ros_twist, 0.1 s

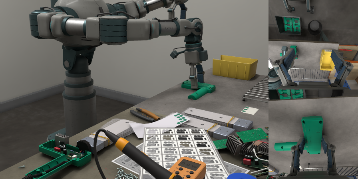R 596 71 22, 17 2 -99, 1 100 2, 47. L 415 222 241, 1 0 -100, 0 100 0, 96. Base. Camera 1074 -1011 375, -56 77 -31, 81 59 0

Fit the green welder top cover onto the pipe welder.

right_twist: {linear: {x: 0.000, y: -0.010, z: 0.094}, angular: {x: 0.00, y: 0.00, z: 0.00}}
right_gripper: {position: 0.037}
left_twist: {linear: {x: 0.000, y: 0.000, z: 0.000}, angular: {x: 0.00, y: 0.00, z: 0.00}}
left_gripper: {position: 0.096}
cmd_vel: {linear: {x: 0.000, y: 0.000}, angular: {z: 0.00}}
